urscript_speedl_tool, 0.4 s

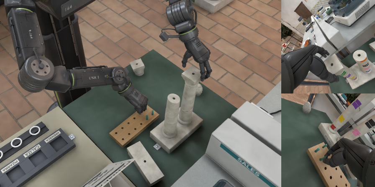R -6 1009 746, -1 100 0, 93 0 -37, 0, tips 12 30 104, 14 46 106, 5 37 56, -8 34 51, -18 33 46. L 177 743 707, -1 100 -2, -70 1 72, 71, tips 13 3 104, 20 -81 106, 5 -81 105, -8 -34 54, -18 -33 49. Base. Camera 1067, 0 77 63, 100 0 0

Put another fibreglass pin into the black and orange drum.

speedl(in_tool([-0.014, 0.037, -0.176, -0.02, 0.01, 0.00]), a=5) # right
rq_move(255) # right
set_thumb([0.000, 0.000, 0.000]) # right
set_index([0.000, 0.000, 0.000]) # right
set_middle([0.000, 0.000, -0.004]) # right
set_ring([0.000, 0.000, -0.004]) # right
set_little([0.002, 0.003, -0.004]) # right
speedl(in_tool([-0.015, 0.148, -0.042, 0.03, -0.06, 0.13]), a=5) # left
rq_move(31) # left
set_thumb([0.000, 0.000, 0.000]) # left
set_index([0.000, 0.000, 0.000]) # left
set_middle([0.000, 0.000, 0.000]) # left
set_ring([0.000, 0.000, 0.003]) # left
set_little([0.000, 0.000, 0.000]) # left
set_base([0.000, 0.000, 0.000])
